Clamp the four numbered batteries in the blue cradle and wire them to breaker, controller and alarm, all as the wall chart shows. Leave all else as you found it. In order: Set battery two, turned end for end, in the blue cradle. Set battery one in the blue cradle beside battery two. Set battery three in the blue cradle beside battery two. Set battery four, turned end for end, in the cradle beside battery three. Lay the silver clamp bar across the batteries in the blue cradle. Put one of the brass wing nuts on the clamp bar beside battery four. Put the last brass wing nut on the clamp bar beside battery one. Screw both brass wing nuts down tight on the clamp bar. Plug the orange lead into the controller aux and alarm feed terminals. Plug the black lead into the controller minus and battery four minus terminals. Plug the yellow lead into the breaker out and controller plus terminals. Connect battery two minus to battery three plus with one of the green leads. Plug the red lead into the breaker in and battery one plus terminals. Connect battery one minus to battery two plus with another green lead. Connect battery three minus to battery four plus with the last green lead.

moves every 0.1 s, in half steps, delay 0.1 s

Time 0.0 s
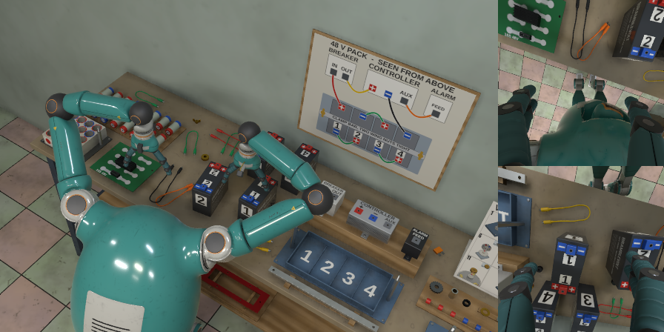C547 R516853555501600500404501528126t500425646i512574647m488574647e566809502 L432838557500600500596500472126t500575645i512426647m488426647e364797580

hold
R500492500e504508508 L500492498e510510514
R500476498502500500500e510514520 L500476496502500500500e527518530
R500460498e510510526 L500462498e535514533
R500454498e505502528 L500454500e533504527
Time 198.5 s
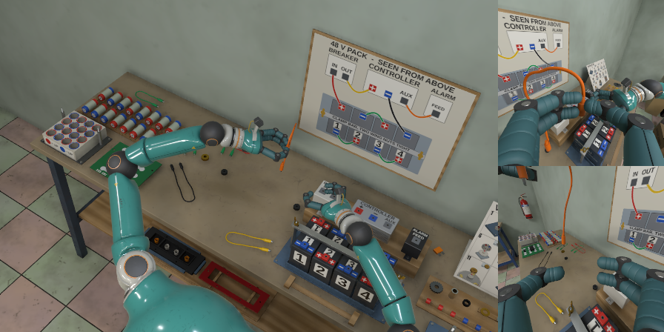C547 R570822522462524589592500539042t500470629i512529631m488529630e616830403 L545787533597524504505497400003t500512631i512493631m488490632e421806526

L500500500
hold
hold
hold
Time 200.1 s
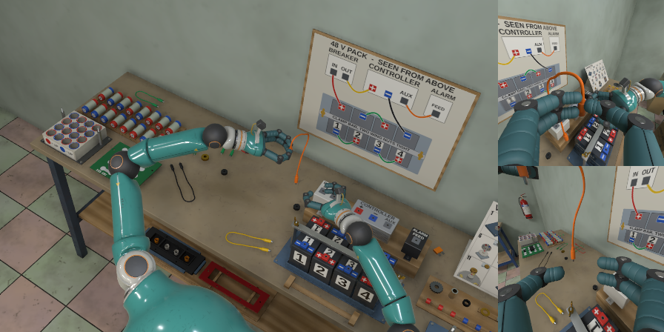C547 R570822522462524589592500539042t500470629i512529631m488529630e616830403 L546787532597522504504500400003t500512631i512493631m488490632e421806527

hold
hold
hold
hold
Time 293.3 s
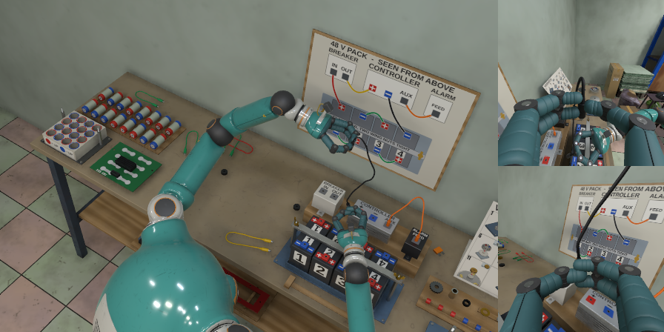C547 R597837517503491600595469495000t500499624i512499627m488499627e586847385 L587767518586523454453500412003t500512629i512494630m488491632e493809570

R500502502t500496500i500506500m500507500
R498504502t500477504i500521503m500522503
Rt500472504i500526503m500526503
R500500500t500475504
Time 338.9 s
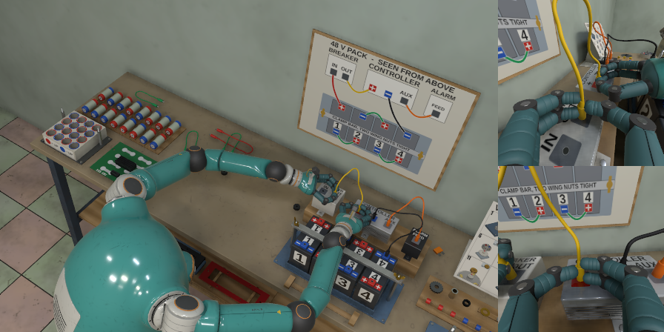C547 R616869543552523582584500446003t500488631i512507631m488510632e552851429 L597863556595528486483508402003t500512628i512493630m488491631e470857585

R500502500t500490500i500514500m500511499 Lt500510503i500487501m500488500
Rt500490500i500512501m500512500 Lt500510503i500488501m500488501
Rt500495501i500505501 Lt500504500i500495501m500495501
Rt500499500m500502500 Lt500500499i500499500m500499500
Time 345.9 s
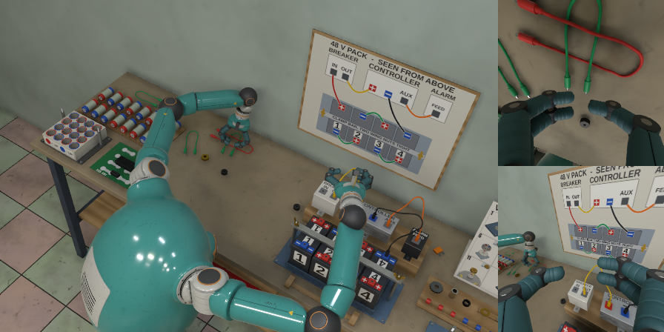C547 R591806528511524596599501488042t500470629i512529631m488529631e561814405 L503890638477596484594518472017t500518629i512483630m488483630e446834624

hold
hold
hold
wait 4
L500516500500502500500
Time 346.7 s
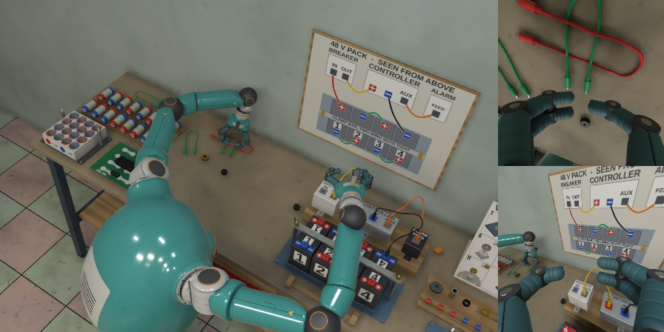C547 R591806528511524596599501488042t500470629i512529631m488529631e561814405 L503890638477596484594518472017t500518629i512483630m488483630e446834624

L500534500500504500500
L500544502500504500500
L502546502500504500500
L502538500
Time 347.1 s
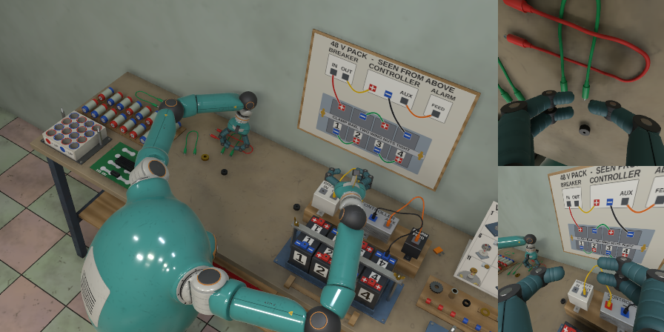C547 R591806528511524596599501488042t500470629i512529631m488529631e561814405 L503896639476596484594518470017t500518629i512483630m488483630e446836624

L500530500
L500520500
L500516500
hold
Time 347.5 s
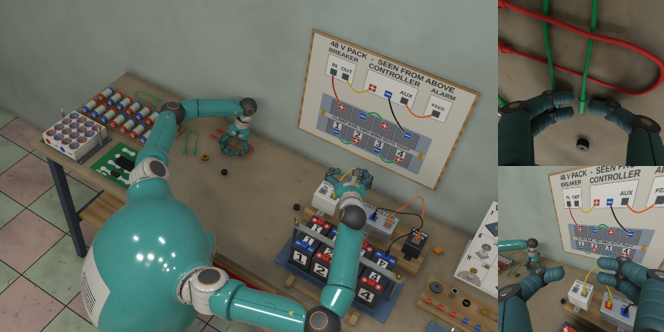C547 R591806528511524596599501488042t500470629i512529631m488529631e561814405 L503903639476596484593518469017t500518629i512483630m488483630e447839624

hold
Lt500502502
Lt500502503
Lt500503503
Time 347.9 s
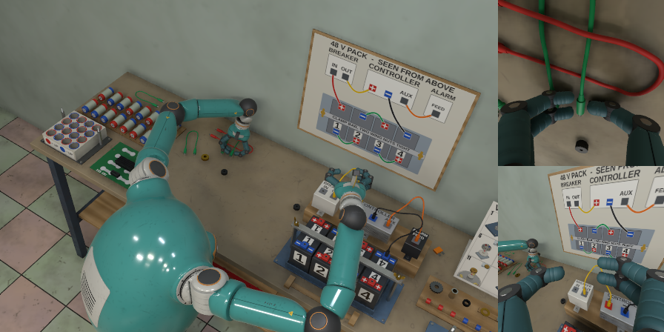C547 R591806528511524596599501488042t500470629i512529631m488529631e561814405 L504903639477596484593518469016t500516628i512483630m488483630e447840624

hold
Lt500503503
Lt500504503
Lt500498503i500504500m500504500
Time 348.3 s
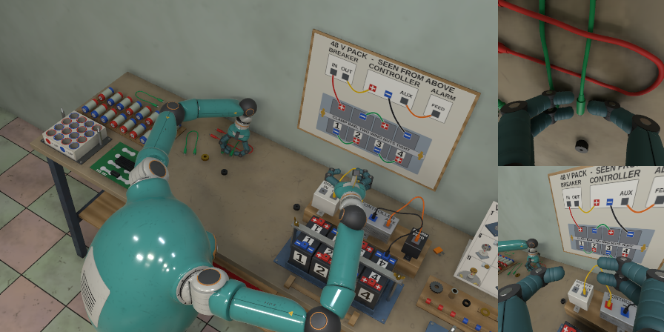C547 R591806528511524596599501488042t500470629i512529631m488529631e561814405 L504903639477596484593517469016t500517628i512483630m488483630e447840624

L498506504t500497502i500505500m500505500
L496504504t500497501i500505500
Lt500497501i500505500m500505500
L496504502t500498501i500505500m500505500
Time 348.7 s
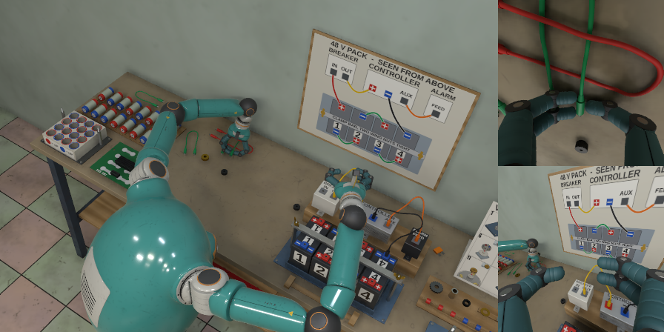C547 R591806528511524596599501488042t500470629i512529631m488529631e561814405 L504903639477596484593517469009t500514629i512487631m488487630e447840624

Lt500502501i500505500m500502500
Lt500498498i500503498m500503498
L498506502t500489492i500509493m500510493
Lt500481486i500515489m500516489
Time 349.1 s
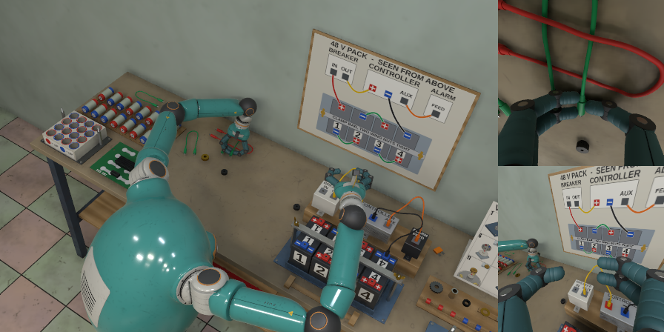C547 R591806528511524596599500488042t500470629i512529631m488529631e561814405 L503903639477596485593518469006t500513629i512491631m488490631e447840624

Lt500478484i500518488m500519487
hold
Li500518488m500520488
Lt500478483m500521487
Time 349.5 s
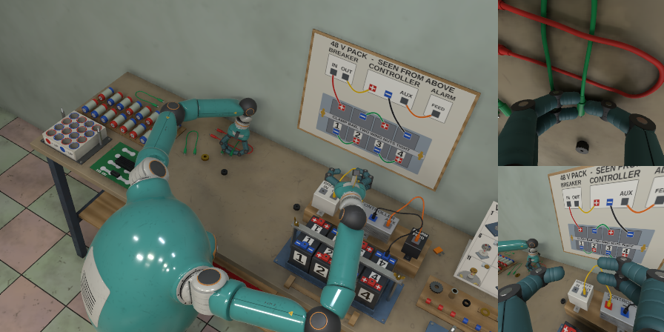C547 R591806528511524596599500488042t500470629i512529631m488529631e561814405 L504903639477596484593518469005t500512628i512492630m488489630e447840624

L498502500i500519487
R500500502 L496484494
R498500504 L494466486
R496500504 L489462472t500479485i500517489m500519489
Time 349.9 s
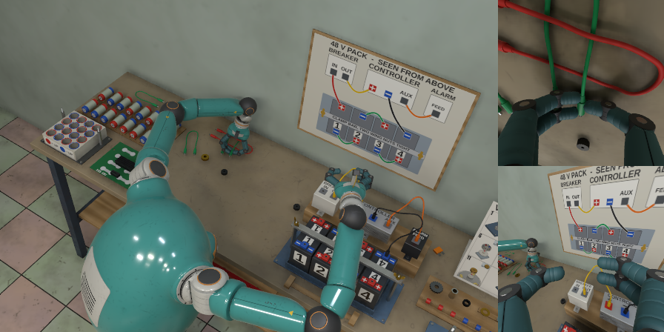C547 R591806529511524596599501488042t500470629i512529631m488529631e561814405 L503901638476596484593518469004t500512629i512492631m488489631e446839624

R498500504 L485470458t500482488i500514491m500517491
R498500504 L483476454
R498502504 L485478454i500515490
R498502504 L487472456
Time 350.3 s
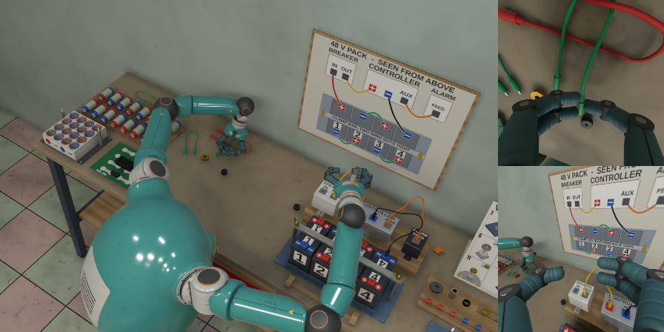C547 R591806529511524596599500488042t500470629i512529631m488529631e561814406 L500894630476596485593518469004t500512630i512492631m488490631e441835625

R498500504 L487464462
R498500504 L491458470
R498500504 L494452480
R498500504 L496440486
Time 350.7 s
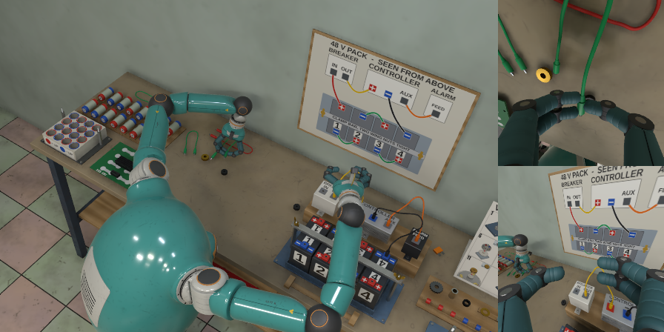C547 R590806530511524596599501488042t500470629i512529631m488529631e561814406 L498886622476596485593518469004t500512630i512492631m488490631e437831625

R498500504 L498426492
R498502504 L500404494e506464496
R498500504 L500386494e508448494
R498500504e502498502 L500398494e508446490
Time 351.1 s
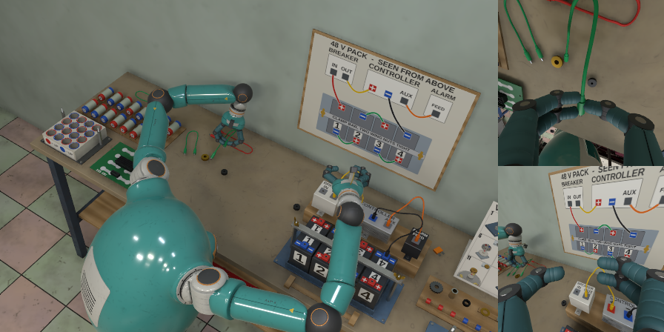C547 R590806531511524596599500488042t500470629i512529631m488529631e561814407 L497868620476596485593518469004t500512630i512492631m488490631e437825624

L500420496
R500502502e502500500 L500432496e504442486
R500502502 L498434496e500430480
R498498500 L498426496500500498500e496428476
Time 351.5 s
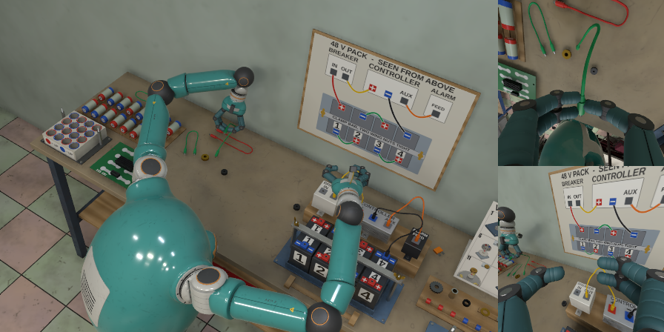C547 R590807532511524596599501489042t500470629i512529631m488529631e562814407 L497850619476596485593518469004t500512630i512492631m488490631e439813622

R498500500 L498426496500502498500e498432474
R498494502 L498420496502504496500e495428470
R498502504 L498408494506516482500e479440472
R498504504500502500500 L498386490511532464500e460458479
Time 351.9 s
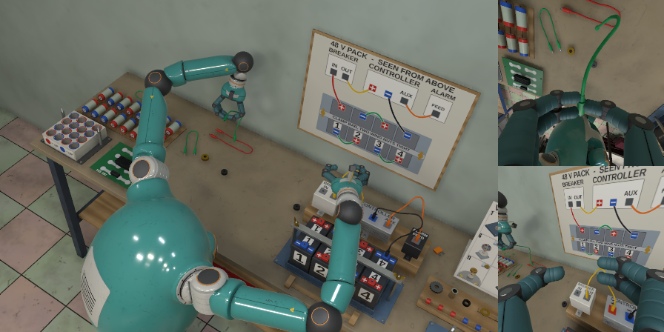C547 R589806532511524596599500488042t500470629i512529631m488529631e562814408 L496833618479597486593515466004t500512630i512492631m488490631e438798616

R496500504 L506378482515540452500
R496498504 L518388474515544450500
R500502504 L535408463515546450500i500516490m500517490e482498496
R500502504 L551426451515544448500t500479484i500517488m500519488e490506502
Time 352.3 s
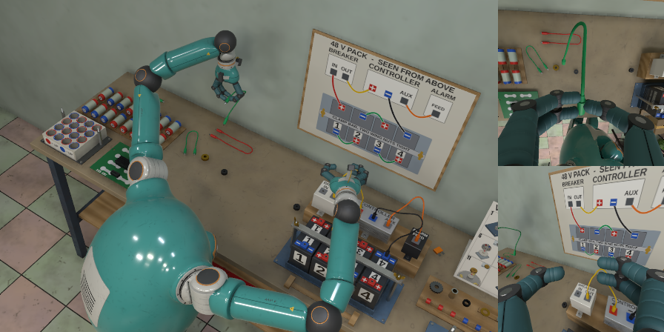C547 R589806533512524596599500488042t500470629i512529631m488529631e562813408 L499808613512599498579489439004t500512630i512492631m488490631e430791613

R500502504 L569448441515544448500t500477482i500519486m500521486e498512506
R496498504 L581466433515544448500t500476480i500520485m500522485
R498500504 L591480426513544450500
R498500504 L597486422513542450500
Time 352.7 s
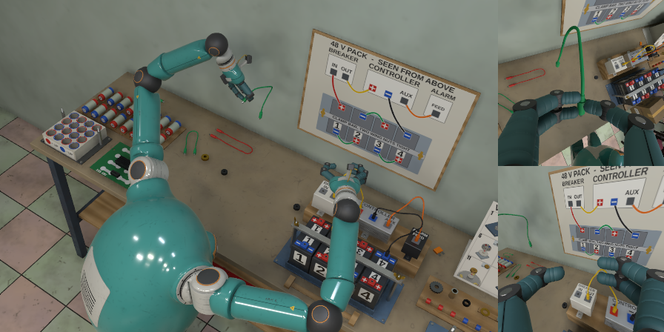C547 R588807534512524596599500488042t500470629i512529631m488529631e562813409 L516797600549587499546473415004t500512630i512492631m488490631e430793613

R498502504 L601492420513542450500
R498500504 L601492422513544450500
R498500504 L601492422513544450500
R498500504 L603494422513542450500e536504501
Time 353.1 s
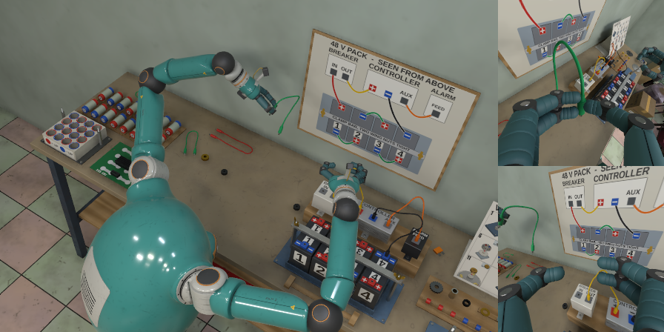C547 R588807535512524596599500488042t500470629i512529631m488529631e562813409 L538794583576564487506473404004t500512630i512492631m488490631e433794614

R498500504 L601494424513540452500
R498500504 L597494428511540454500
R498500504 L583496440509534460500
R498502504 L565498455507526468500
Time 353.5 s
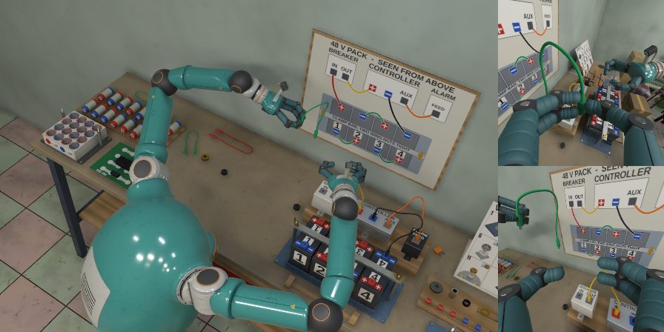C547 R588807536512524596599500488042t500470629i512529631m488529631e562813410 L560792566586538467469487406004t500512630i512492631m488490631e444796615

R498500504 L551498463506522474500
R498500504 L545498467506518478500t500478482i500519486m500521486
L532500479504512486500t500481485i500516489m500518489
L514502492t500482487i500515490m500517490
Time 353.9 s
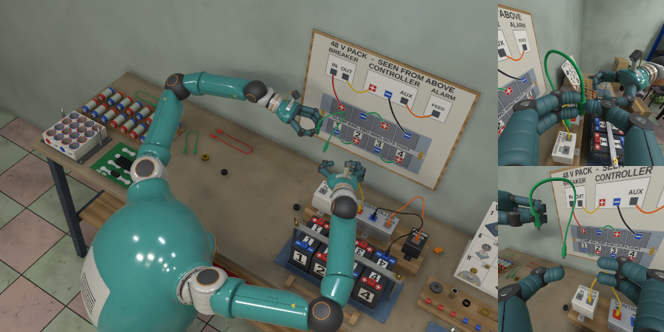C547 R587807537512524596599500488042t500470629i512529631m488529631e563813411 L571791558586524455454499411004t500512630i512492631m488490631e455799614

L502500498500500498500
L498500500
hold
hold
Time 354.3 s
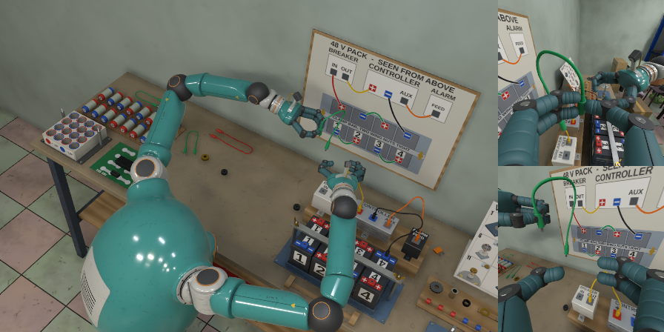C547 R587807537512524596599500488042t500470629i512529631m488529631e563813411 L571791557586523454453500412004t500512630i512492631m488490632e457800614

hold
hold
hold
hold
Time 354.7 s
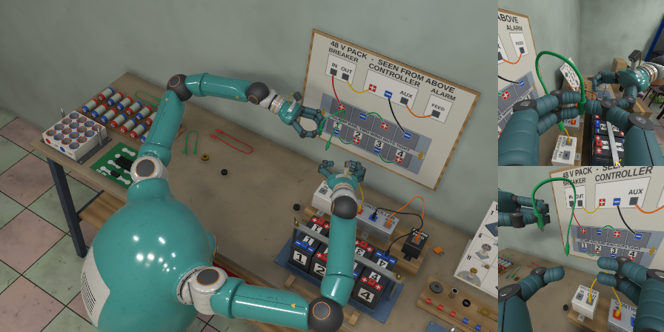C547 R587807536512524596599500488042t500470629i512529631m488529631e563813411 L571791557586523454453500412004t500512630i512492631m488490632e457800614

hold
hold
hold
hold
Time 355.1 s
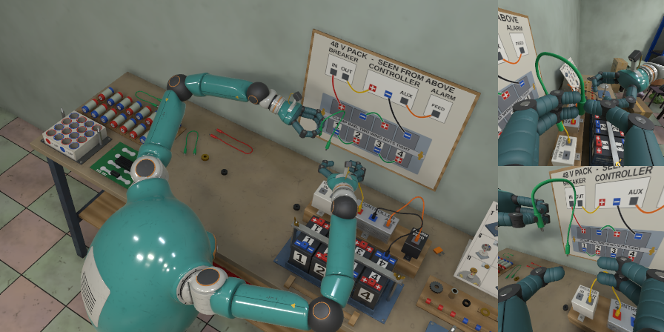C547 R587807536512524596599500488042t500470629i512529631m488529631e563813411 L571791557586523454453500412004t500512630i512492631m488490632e457800614

hold
hold
hold
hold
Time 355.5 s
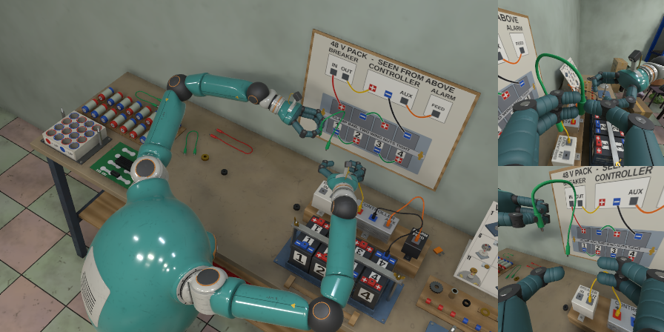C547 R587807536512524596599500488042t500470629i512529631m488529631e563813411 L571791557586523454453500412004t500512630i512492631m488490632e457800614

hold
hold
hold
hold
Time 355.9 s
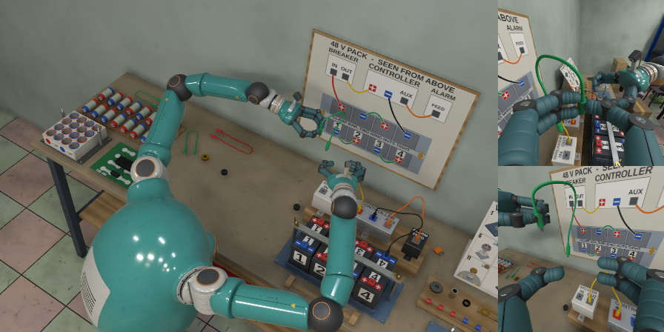C547 R587807536512524596599500488042t500470629i512529631m488529631e563813411 L571791557586523454453500412004t500512630i512492631m488490632e457800614

hold
hold
hold
hold
